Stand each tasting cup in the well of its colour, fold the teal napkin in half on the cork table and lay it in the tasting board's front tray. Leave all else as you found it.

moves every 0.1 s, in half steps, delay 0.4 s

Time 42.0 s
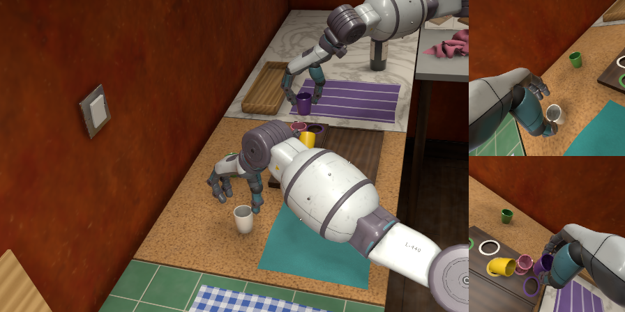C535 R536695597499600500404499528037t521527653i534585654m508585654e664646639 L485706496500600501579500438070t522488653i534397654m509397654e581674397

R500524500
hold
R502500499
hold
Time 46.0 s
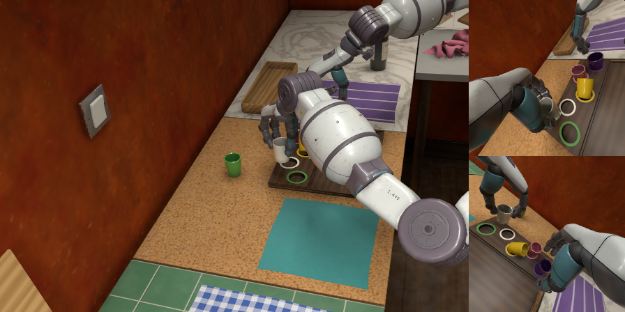C535 R550696590499600501401499515070t521512653i534603655m509603654e675641643 L515703549500600500556500417037t521473653i534415655m509416654e577675426

R512498484497490500500
hold
hold
L500500500
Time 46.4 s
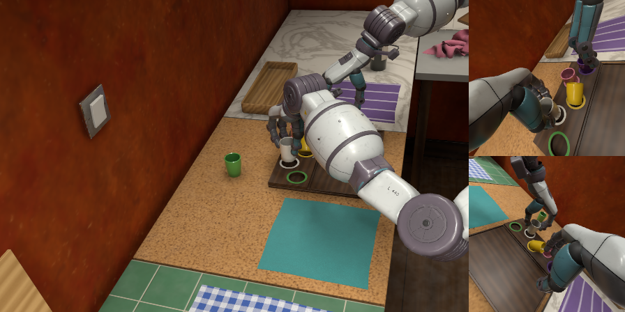C535 R560695579500600501400500494070t521512653i534603655m509603654e681638645 L519708555500600500552500415037t521473653i534415655m509416654e579678432

hold
L503508500
L504518502
L504526502
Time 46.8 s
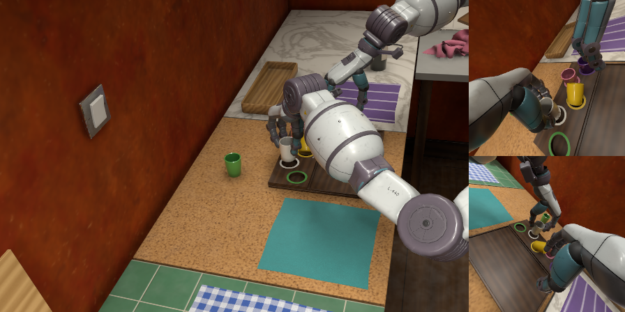C535 R561695578500600500400500491070t521512653i534603655m509603654e682637645 L519708556500600501552501415037t521473653i534415655m509416654e579678432

L501526502
L500524500
L502522499
hold
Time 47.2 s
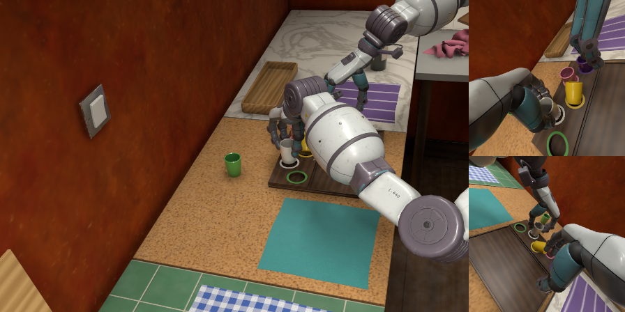C535 R561695578500600500400500491070t521512653i534603655m509603654e682637645 L519711556500600500552500415037t521473653i534415655m509416654e580679432

L500504500
hold
hold
L500504500t500488498i499507498m500505498
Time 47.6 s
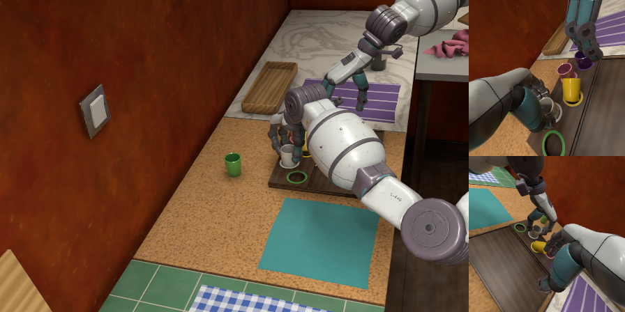C535 R560695578500600500400500491070t521512653i534603655m509603654e682637645 L519715556500600501552501415037t521473653i534415655m509416654e581681432

L500506500t500496499i500502499m500502499
L500504500t500501500i500499500m500499500
hold
R500500500 L500500500t500501500i500499500m500499500
L500494500i500499500m500499500
L500476500t500503500i500497500m500497500
L497456500t501506500i500492500m500491500
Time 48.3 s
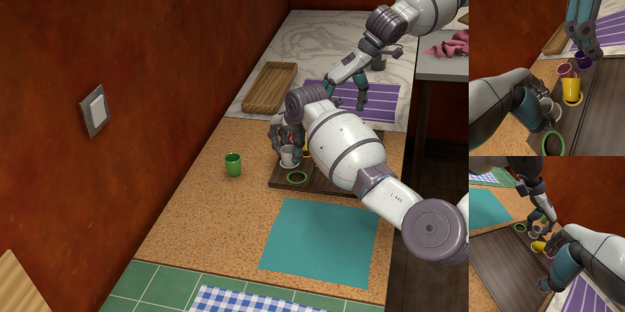C535 R561695578500600500400500491070t521512653i534603655m509603654e682637645 L519715556500600501552501415040t521475653i534414654m509415654e581681432

L492432499t501510500i500489500m500488500
L480422499500498500500t501510500i500488500m500487500
L451444498499494498500t500508500i500490500m500490500e473456515
L418480497499488498500t500504500i500494500
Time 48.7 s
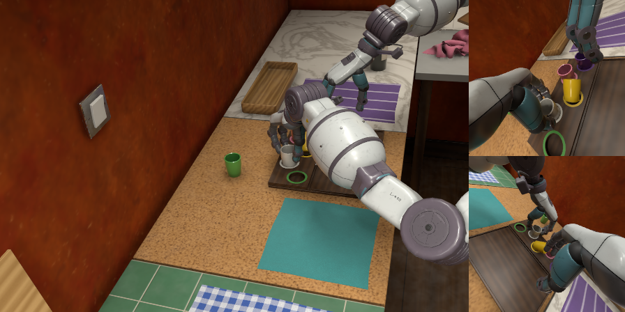C535 R561695578500600500400500491070t521512653i534603655m509603654e682637645 L519713556500600501553501415044t521477653i534412655m509413654e581680432

L395508496500486500500t500501500
L390518498500486500500
L387520498501486502500
L391520497500486503500
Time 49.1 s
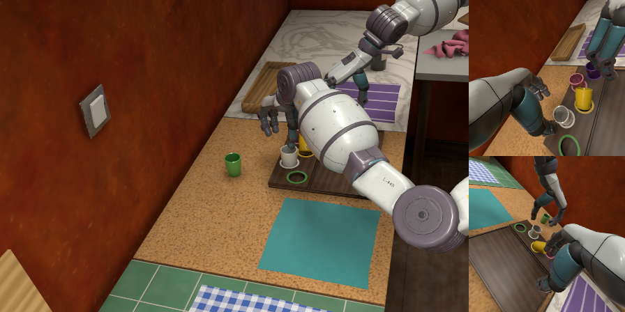C535 R561695577500600500400500491070t521512653i534603655m509603654e682637645 L512700555500600500555500416069t522487653i534398655m509398654e576674433

L412516497500488503500
L441510499500492503500
L470506499
L489502499
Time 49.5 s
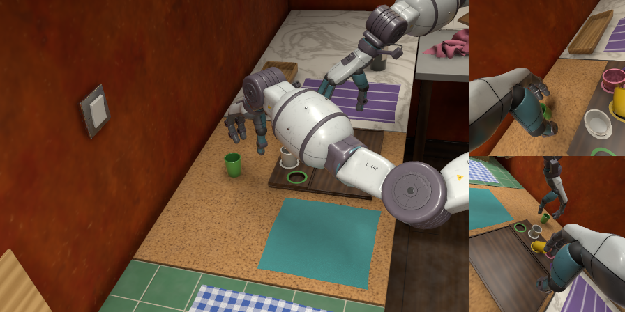C535 R561695578500600500400500491070t521512653i534603655m509603654e682637645 L490704554501600500563500422070t522488653i534397655m509397654e573666442

hold
hold
L493514501t500495500i500504500m500503500
L486528502t500493500i500505500m500505500
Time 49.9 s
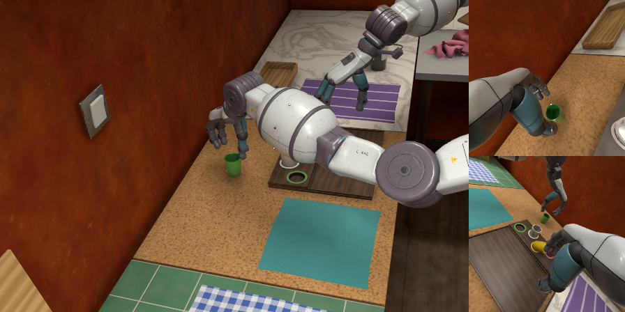C535 R561695578500600500400500491070t521512653i534603655m509603654e682637645 L479705554501600500566499425070t522488653i534397655m509397654e572660450

L486542502t500494500i500505500
L489546502t500495500i500505500m500505500
L493546501t500496500i500505500m500505500
L496536501t500501500i500505500m500505500
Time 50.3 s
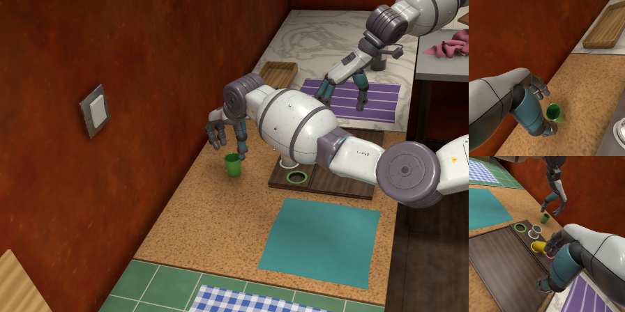C535 R561695577500600500400500491070t521512653i534603655m509603654e682637645 L478707554500600500566500425067t522486653i534399655m509398654e572660450

L498520501i500505500m500505500
Li500505500m500505500
L500500500i500505500m500505500
Li500505500m500505500
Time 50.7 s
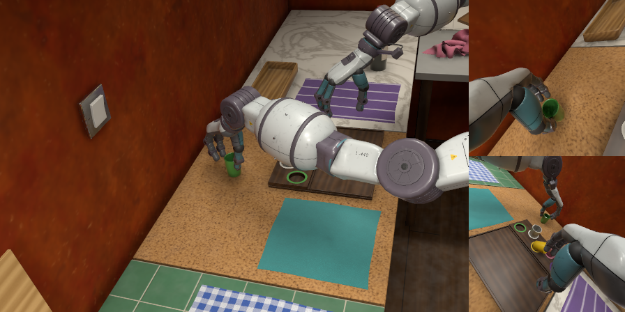C535 R561695578500600500400500491070t521512653i534603655m509603654e682637645 L476716554500600500566500425055t522480653i534405655m509404654e573661454

Li500505500m500505500
Li500505500m500505500
Li500505500m500505500
Li500505500m500505500
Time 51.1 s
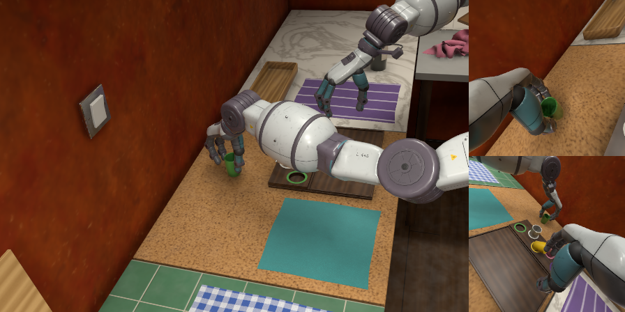C535 R561695577500600500400500491070t521512653i534603655m509603654e682637645 L476718554500600500566500425051t522482653i534411655m509410654e574661455

Li500505500m500505500
Li500505500m500505500
Li500505500m500505500
Li500501500m500505500
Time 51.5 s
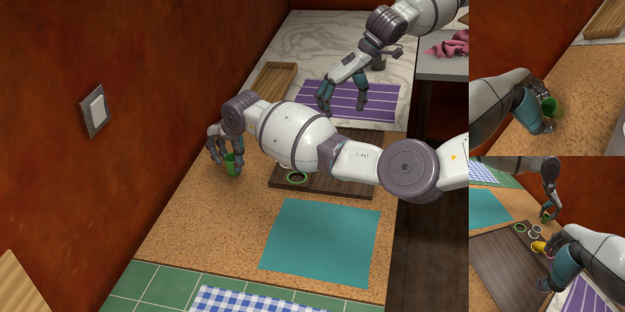C535 R561695578500600500400500491070t521512653i534603655m509603654e682637645 L476718554500600500566500425045t522482653i534417655m509417654e574661455

Lm500505500
L500496500m500505500
L502484499m500505500e494494490
L504466499500498500500m500505500e491494481
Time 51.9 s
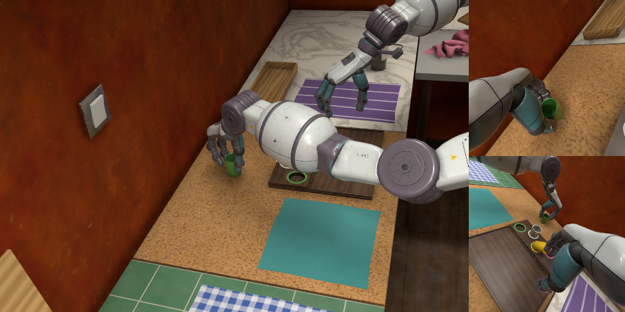C535 R561695578500600500400500491070t521512653i534603655m509603654e682637645 L476718554500600500566500425040t522483653i534422655m509423654e574661455

L520444493500492500500m500505500e491502463
L539430484500486500500m500505500
L564442473500478500500t500494500i500502499m500500499
L585468466502472499500t500488499i499505499m500502498
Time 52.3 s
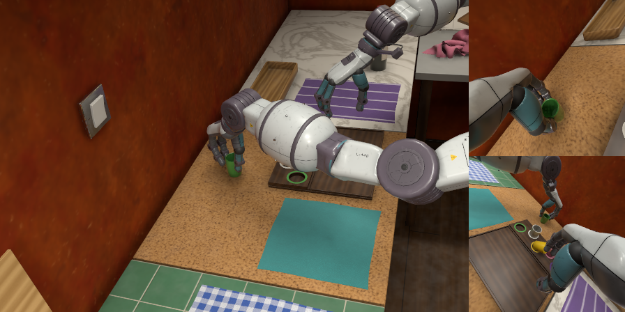C535 R561695578500600500400500491070t521512653i534603655m509603654e682637645 L476716554500600500567500425038t522483653i534421655m509429655e573661454

L596494464500468497500t500494500i500502500m500502500
L596498464499466498500t500495500i500504500m500503501
L599502464499466498500t500495501i500503501e527548452
L599504464499468498500t500493500i500505500e528546459
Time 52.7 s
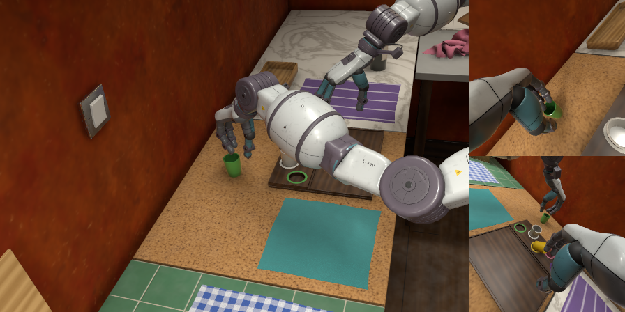C535 R561695578500600500400500491070t521512653i534603655m509603654e682637645 L486704551499600500575501434032t522480653i534422654m509433654e572664444

L590510466497470497500t500493500i500505500e528542471
L579520471497472497500t500492500i500506500e528540481
L551528482497482497500i500505500
L525534492497492497500t499494500i500506500
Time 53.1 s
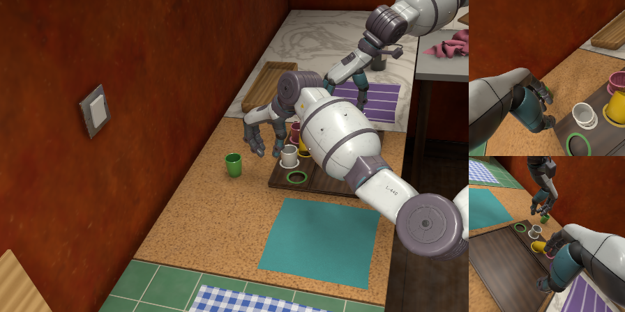C535 R561695578500600499400500491070t521512653i534603655m509603654e682637645 L505703543499600501588502453021t522472653i534426655m509435655e578676431

L507524496t499494500
Lt500494500
L500500500t500494500
Lt500494500
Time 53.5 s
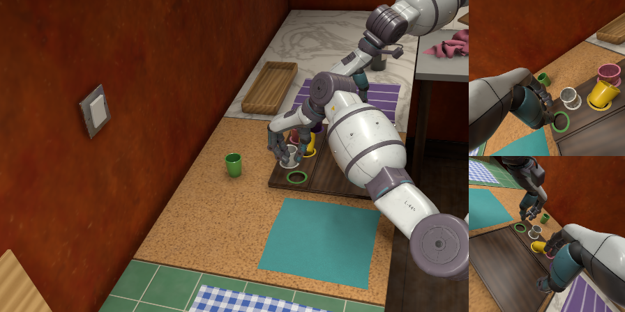C535 R561695577500600500400500491070t521512653i534603655m509603654e682637645 L519707539499600501595501468009t522464653i534433655m509436655e584684425

R500500503 L500500500t500497500i500493500m500494500
R502498517500502500500 L500488500t500502500i500487501m500490500
R506496537 L500472500500498500500t500507500i500488500m500488500
R511492567500504500500 L503458503t500510500i500488500m500488500
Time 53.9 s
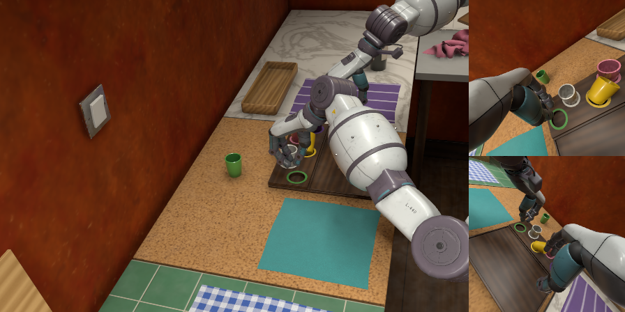C535 R561695577500600500400500491070t521512653i534603655m509603654e682637645 L520709538500600500595500468001t522457653i534436655m509436655e585686425

R516488592500506500500 L507454508500498503500t500511500i500490499m500489500
R517486605500508500500 L510456518497496505500t500512500i500489500m500489500
R517486607500510500500 L517466528497492508500t500512500i500489500m500489500
R515486606500508500500 L522482537495488510500t500512500i500488500m500488500e494490539
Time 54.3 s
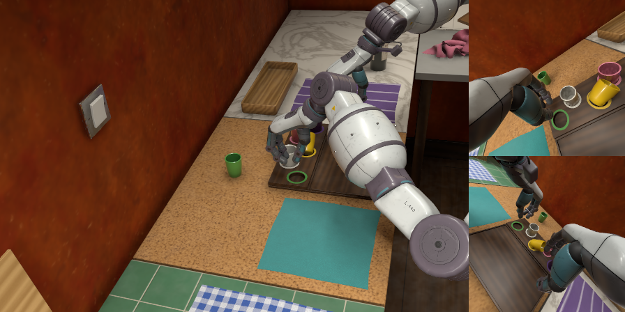C535 R561694582500600500400500492070t521512653i534603655m509603654e684636646 L519705538500600500595500469013t521459653i534425655m509425654e584685426

R515488606500508500500 L524496540494488511500t500512500i500488500m500488500
R515488606500508500500 L523500541495488512500t500510500i500490500m500490500
R517486607500508500500 L523502541495488512500
R515486606500508500500 L524502540495486512500
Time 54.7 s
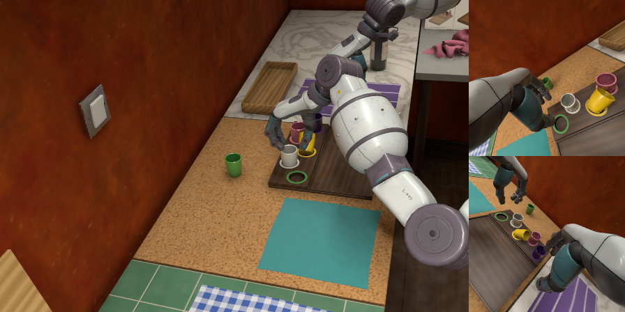C535 R564691604500600500400500498070t521512653i534603655m509603654e694626648 L522697542496600499596504473040t521473653i534411655m509411654e582682430

R516486600500508500500 L526500541495486512500
R512490580500506500500 L524502540495488512500
R508492554 L523502541495488512500e506490550
R504498526 L523502541495488512500e505486551
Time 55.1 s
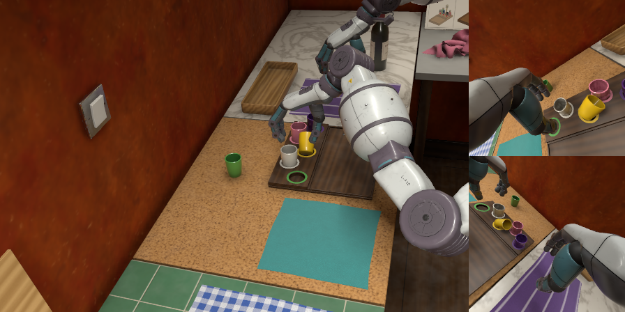C535 R567689625500600500400500503070t521512653i534603655m509603654e703618649 L526697550488599494598511481063t521484653i534400655m509400654e583682439

R501498510503502500500 L523500541495488512500e497476551
L524504540494488511500e491466548
L524502540494488511500e487456549
R500500500500500500500 L523500541496488511500e488454550
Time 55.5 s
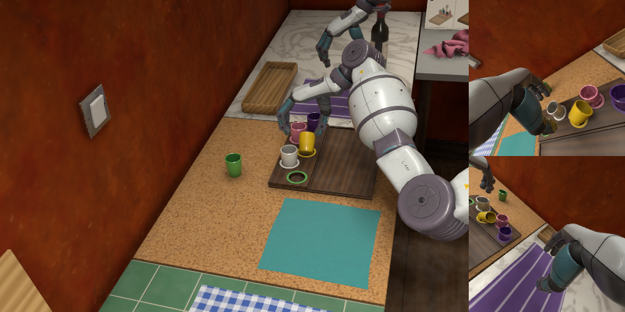C535 R569687640500600499400500507070t521512653i534603655m509603654e707614649 L531697559480597490598519490064t521484653i534400655m509400654e584681450

L524502543496488511500e492456552
L520506538496488511500e495456552
L518510532495488510500e497458548
L511522522497492505500e496466535
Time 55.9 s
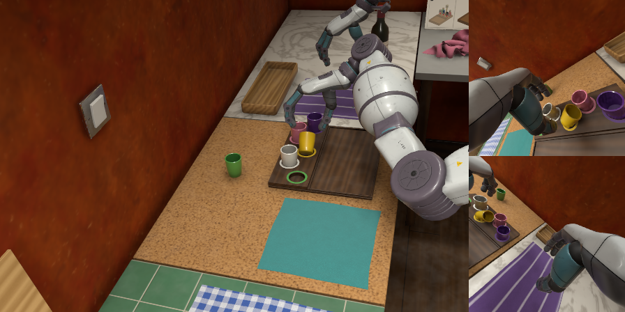C535 R569686641500600500400500508070t521512653i534603655m509603654e707613649 L535698567473595484596527497064t521484653i534400655m509400654e583675460

L503530513498496504500e494474521
L497532503e494482505
L495528497e494490500
Le496496498
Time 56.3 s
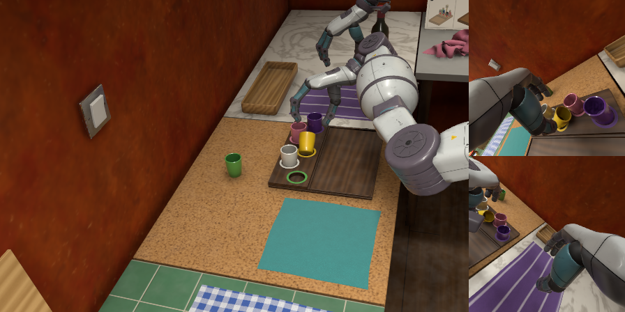C535 R569687641500600500400500508070t521512653i534603655m509603654e707613649 L539699574468592478594534505064t521484653i534400655m509400654e582666470

L499506498
hold
hold
L497510500
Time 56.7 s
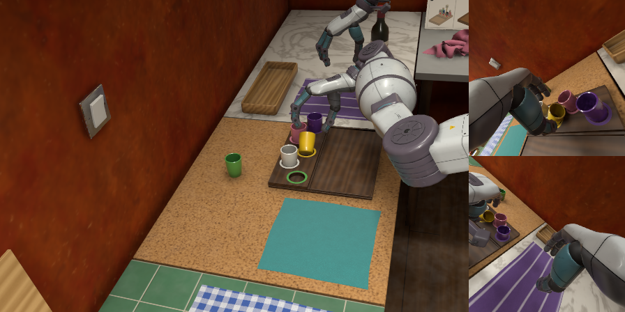C535 R569687640500600500400500507070t521512653i534603655m509603654e707613649 L538705574466591477593536505064t521484653i534400655m509400654e581662472

L495518497
L490528495
L488532495
L489534494
L490528495
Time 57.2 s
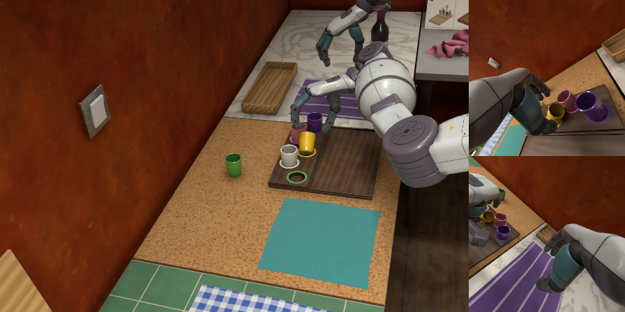C535 R569687640500600500400500507070t521512653i534603655m509603654e707613649 L538706574467592478593535505064t521484653i534400655m509400654e580662472

L492524494
L493520495e499502498
hold
hold
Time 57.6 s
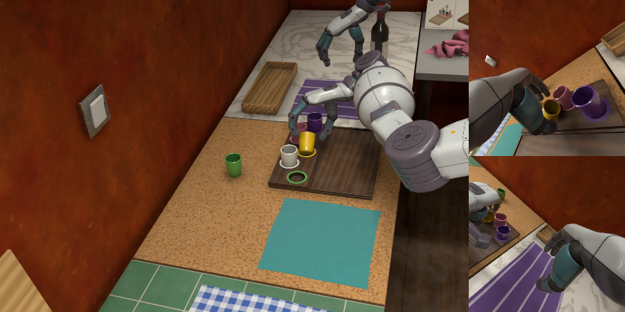C535 R569687640500600500400500507070t521512653i534603655m509603654e707613649 L536712573467592478593535505064t521484653i534400655m509400654e582665471

Lt501501500
hold
Lt501497500i500502500m500502500
Lt501495500i500505500m500505500
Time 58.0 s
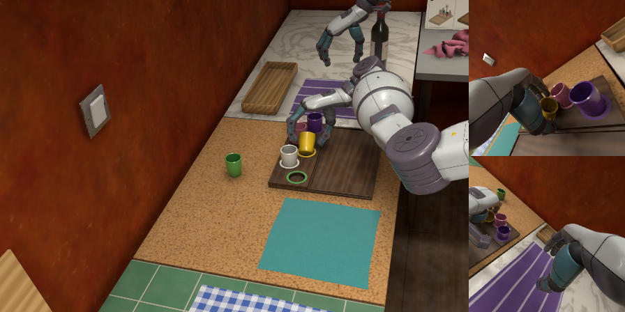C535 R570687640500600500400500507070t521512653i534603655m509603654e707613649 L535715573467592478594535505063t521484653i534400655m509400654e582665470

L497504500
L497502500t501496500i500505500m500505500
Lt501497500i500505500m500505500
Lt500497500i500505500m500505500
Lt500497500i500505500m500505500
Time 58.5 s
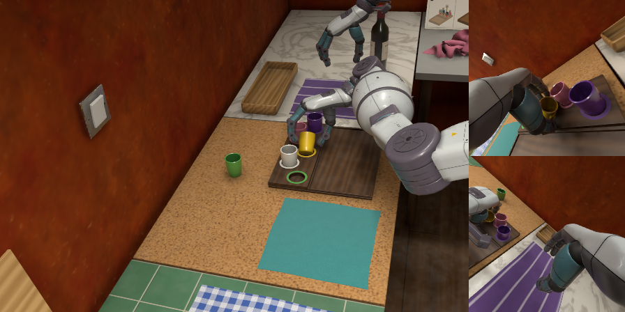C535 R570687640500600500400500507070t521512653i534603655m509603654e707613649 L535716572467592478594534505057t521481653i534403655m509403654e581666470

Lt500497500i500505500m500505500
Lt500497500i500505500m500505500
Lt500497500i500505500m500505500
Lt500501500i500501500m500505500
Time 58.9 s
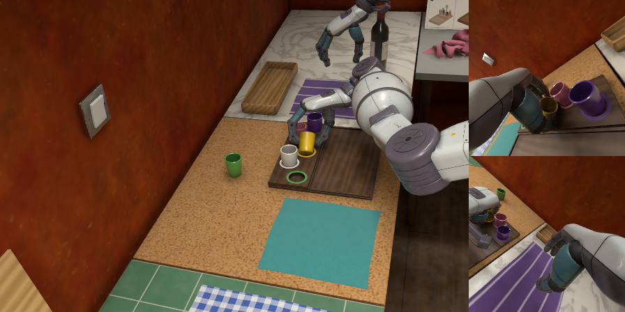C535 R569687640500600500400500507070t521512653i534603655m509603654e707613649 L534716572467592478593535505048t521477653i534409655m509409654e581666470

Lt500497500i500502500m500501500
Lt501489499i499505499m500503499
Lt502482497i499509498m500506497
L500496500t501484497i499508498
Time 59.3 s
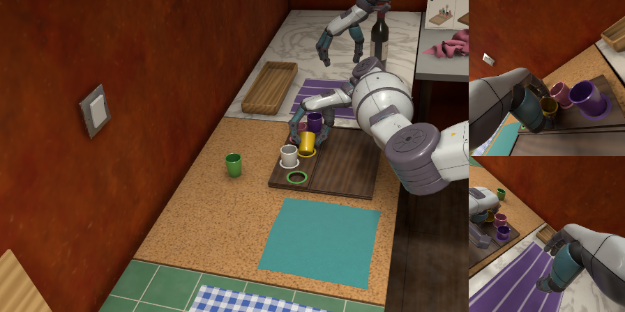C535 R569687640500600500400500507070t521512653i534603655m509603654e707613649 L534716572467592478593535505041t521475653i534413655m509414655e581666470

L500488497t501483497i499510498m500509498
L502476493
L502470490502500499500
L499468490503502497500m499508497
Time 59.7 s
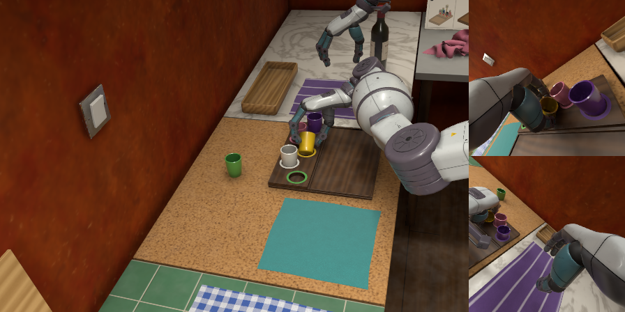C535 R569687640500600500400500507070t521512653i534603655m509603654e707613649 L534716572467592478593535505039t521474653i534414655m509415654e581666470

L498480491506506495500t502481496i499510498m499509497
L496490493509510492500t502480496
L498498494511512491500e483496462
L496498493512510492500e479488460
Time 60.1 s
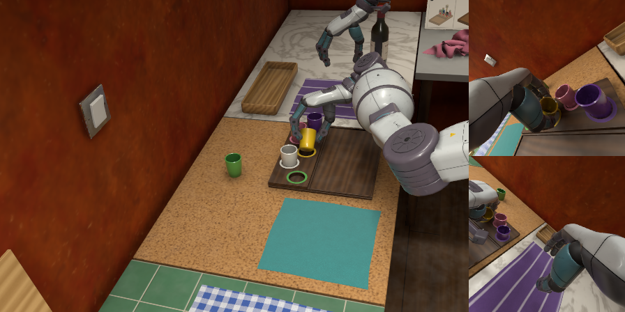C535 R569687640500600500400500507070t521512653i534603655m509603654e707613649 L535711571467592479594535505038t521474653i534415655m509415655e580665469

L498498494513510491500e483492462
L499500496512510489500
L497498497512512489500
L498500494512512492500
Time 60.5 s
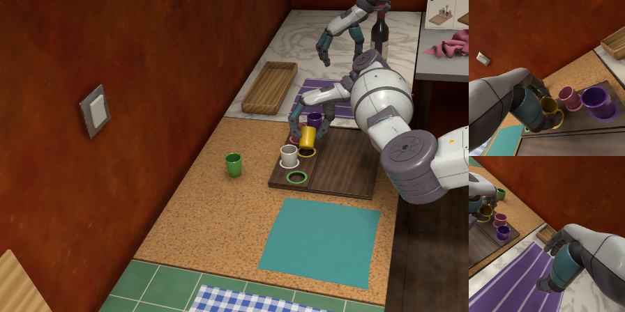C535 R569687640500600500400500507070t521512653i534603655m509603654e707613649 L534709570470595487595530501038t521474653i534415655m509415655e577664462

L498500494512512492500
L498498494512510492500
L496498495513510491500
L496500495513512491500
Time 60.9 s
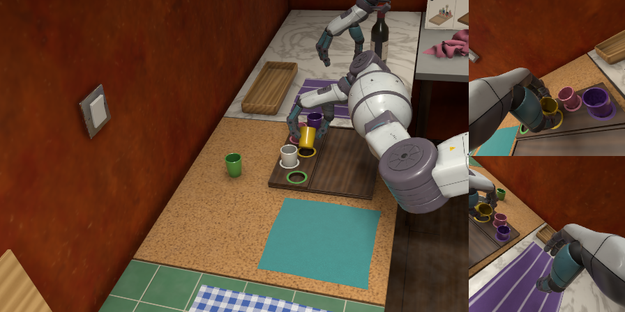C535 R569687641500600500400500507070t521512653i534603655m509603654e707613649 L534709570476597497597524496038t521474653i534415655m509415655e575664455

L496500495512512489500
L498498494511512491500
L498500494512510492500
L496498495513510491500
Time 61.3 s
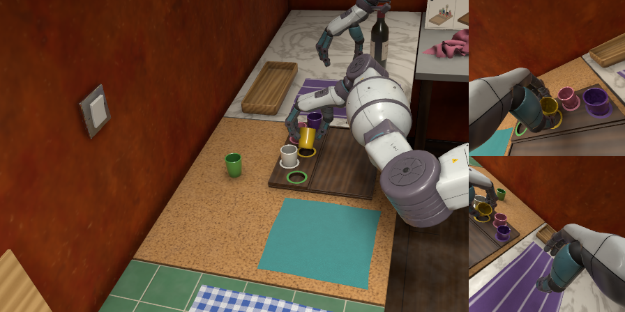C535 R569687640500600500400500507070t521512653i534603655m509603654e707613649 L534709569481598507598519490038t521474653i534415655m509415655e574666447

L496500495513512491500e495504464
L495500494512512492500
L498500494512512492500
L496498495513510491500
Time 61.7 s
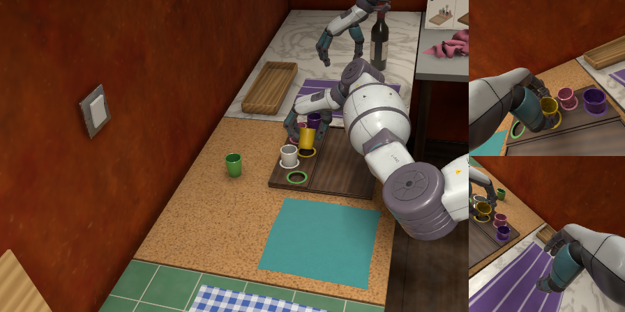C535 R569687640500600500400500507070t521512653i534603655m509603654e707613649 L534709569488598516598514484038t521474653i534415655m509415655e574668440

L496500495512510489500
L496502495512512489500
L496500495513512491500
L498500494512512492500
